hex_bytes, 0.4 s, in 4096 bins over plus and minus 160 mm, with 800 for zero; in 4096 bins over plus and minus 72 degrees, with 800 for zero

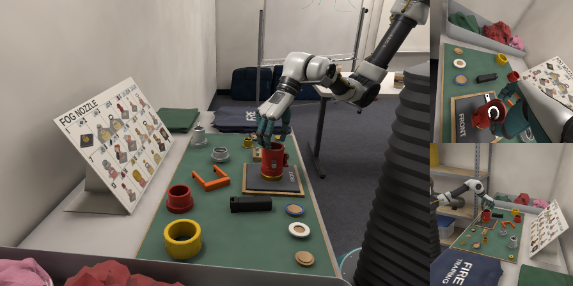R 164 345 759, 0 100 0, -78 0 -63, 54, tips 15 12 124, 24 81 125, 7 82 125, -10 41 65, -21 39 60. Base. Camera 490, -1 42 91, 100 2 0

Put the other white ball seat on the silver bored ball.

9F796B79F7F77FD6AC5AB8007CF80080082D8007FF8348008007F4809800800800800800800
